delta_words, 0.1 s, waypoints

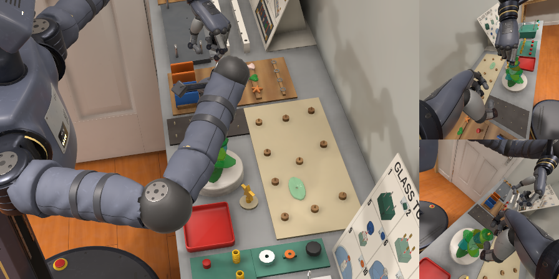R -78 998 1103, -6 100 -2, -29 0 96, 22, tips 16 21 107, 17 73 108, 6 43 75, -10 40 66, -22 39 60. L -86 964 1284, -22 94 -27, -79 -1 62, 16, tips 17 -26 107, 18 -68 108, 7 -44 74, -9 -41 66, -21 -39 60. Camera 2012, -5 69 72, 100 8 0

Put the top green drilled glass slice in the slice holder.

R down 6t500500500i500500500l500500500 L left 1 down 1 cw 1 open 1t500500500i500500500m500500500l500500500
